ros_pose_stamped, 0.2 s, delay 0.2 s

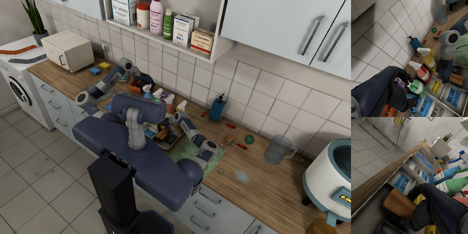R 489 201 41, 2 1 -100, -2 100 1, 50, tips 15 12 125, 23 77 126, 6 77 125, -10 42 56, -22 42 51. L 504 361 312, 1 0 -100, -86 50 -1, 38, tips 15 -20 125, 24 -73 126, 7 -73 125, -10 -40 66, -21 -39 59. Base. Camera -352 -398 1197, 61 38 -70, 58 -81 7
right_pose: {position: {x: 0.4893, y: 0.2012, z: 0.0409}, orientation: {x: -0.009, y: 1.000, z: 0.003, w: 0.009}}
right_gripper: {position: 0.0499}
right_thumb: {thumb_x: 0.0151, thumb_y: 0.0121, thumb_z: 0.1245}
right_index: {index_x: 0.0235, index_y: 0.0770, index_z: 0.1257}
right_middle: {middle_x: 0.0064, middle_y: 0.0770, middle_z: 0.1250}
right_ring: {ring_x: -0.0104, ring_y: 0.0422, ring_z: 0.0560}
right_little: {little_x: -0.0221, little_y: 0.0421, little_z: 0.0508}
left_pose: {position: {x: 0.5040, y: 0.3612, z: 0.3124}, orientation: {x: -0.499, y: 0.867, z: -0.003, w: 0.002}}
left_gripper: {position: 0.0384}
left_thumb: {thumb_x: 0.0150, thumb_y: -0.0199, thumb_z: 0.1247}
left_index: {index_x: 0.0240, index_y: -0.0733, index_z: 0.1258}
left_middle: {middle_x: 0.0066, middle_y: -0.0734, middle_z: 0.1252}
left_ring: {ring_x: -0.0103, ring_y: -0.0403, ring_z: 0.0658}
left_little: {little_x: -0.0211, little_y: -0.0386, little_z: 0.0595}
base: {forward: 0.0000, left: 0.0000, turn_left: 0.000}

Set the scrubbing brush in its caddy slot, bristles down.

right_pose: {position: {x: 0.4894, y: 0.2012, z: 0.0417}, orientation: {x: -0.009, y: 1.000, z: 0.003, w: 0.009}}
right_gripper: {position: 0.0533}
right_thumb: {thumb_x: 0.0150, thumb_y: 0.0094, thumb_z: 0.1246}
right_index: {index_x: 0.0239, index_y: 0.0791, index_z: 0.1258}
right_middle: {middle_x: 0.0060, middle_y: 0.0793, middle_z: 0.1252}
right_ring: {ring_x: -0.0104, ring_y: 0.0413, ring_z: 0.0560}
right_little: {little_x: -0.0214, little_y: 0.0413, little_z: 0.0515}
left_pose: {position: {x: 0.5039, y: 0.3611, z: 0.3125}, orientation: {x: -0.499, y: 0.867, z: -0.003, w: 0.003}}
left_thumb: {thumb_x: 0.0151, thumb_y: -0.0199, thumb_z: 0.1247}
left_index: {index_x: 0.0240, index_y: -0.0741, index_z: 0.1259}
left_ring: {ring_x: -0.0103, ring_y: -0.0401, ring_z: 0.0657}
left_little: {little_x: -0.0214, little_y: -0.0387, little_z: 0.0590}
base: {forward: 0.0000, left: 0.0001, turn_left: 0.000}
